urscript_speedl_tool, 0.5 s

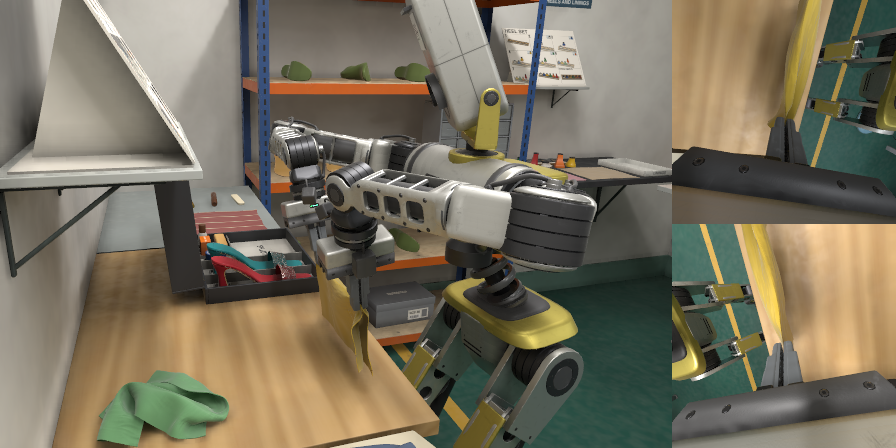R -18 385 1009, 21 97 -14, -94 16 -31, 3. L 46 384 815, 9 97 23, 94 -16 31, 2. Base. Camera 531, 1 30 95, 100 -2 0

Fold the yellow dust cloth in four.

speedl(in_tool([-0.021, 0.160, 0.062, 0.42, -0.01, 0.07]), a=5) # right
rq_move(242) # right
speedl(in_tool([-0.005, -0.159, 0.065, -0.41, -0.01, -0.08]), a=5) # left
rq_move(255) # left
set_base([0.001, 0.000, 0.000])
